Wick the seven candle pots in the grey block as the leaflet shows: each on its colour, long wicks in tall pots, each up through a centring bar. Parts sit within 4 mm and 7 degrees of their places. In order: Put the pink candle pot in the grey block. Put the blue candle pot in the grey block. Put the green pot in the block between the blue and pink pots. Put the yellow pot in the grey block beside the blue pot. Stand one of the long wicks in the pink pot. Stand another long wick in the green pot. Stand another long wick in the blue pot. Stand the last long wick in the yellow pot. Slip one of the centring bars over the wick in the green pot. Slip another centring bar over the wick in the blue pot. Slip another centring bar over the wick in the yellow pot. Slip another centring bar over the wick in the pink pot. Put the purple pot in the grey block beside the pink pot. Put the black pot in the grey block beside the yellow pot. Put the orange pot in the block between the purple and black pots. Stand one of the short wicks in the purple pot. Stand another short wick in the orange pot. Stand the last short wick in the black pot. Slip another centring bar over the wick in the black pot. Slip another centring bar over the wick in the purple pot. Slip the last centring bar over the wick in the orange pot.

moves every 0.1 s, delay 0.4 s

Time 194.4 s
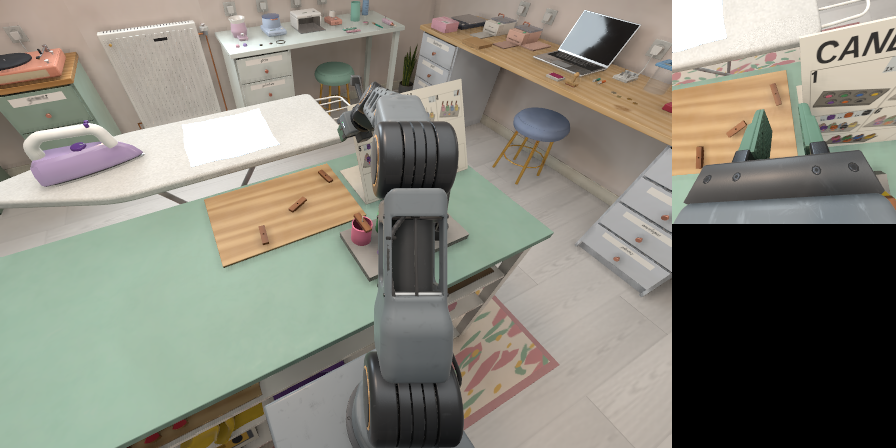C548 R501614447470575560589500545035e521562333 E474548

R488531513
R498539507
R500543505
R500543503
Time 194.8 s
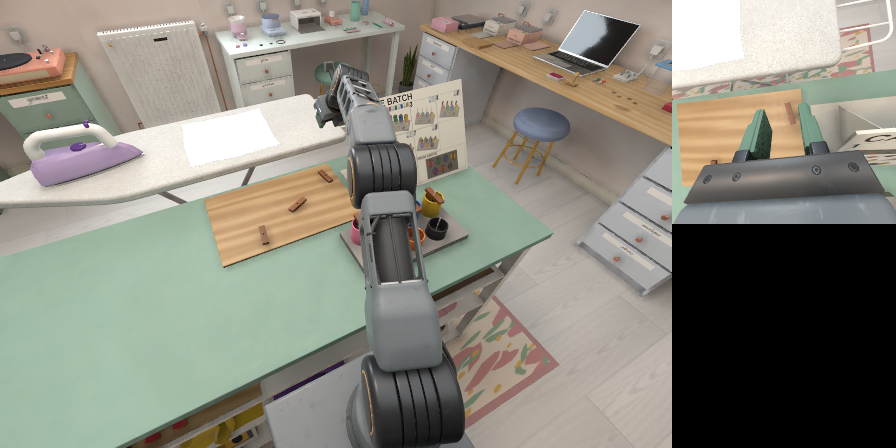C548 R490615457470577556588500547035e515580344 E474548

R500544501
R500543500
R500543499
R501538499
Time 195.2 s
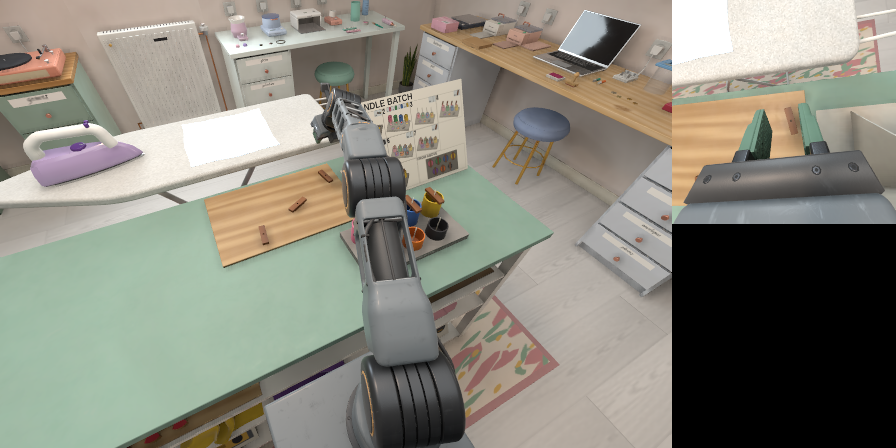C548 R489633459470577557588500547035e514586347 E474548

R501530499
R500518500
R500507500
hold
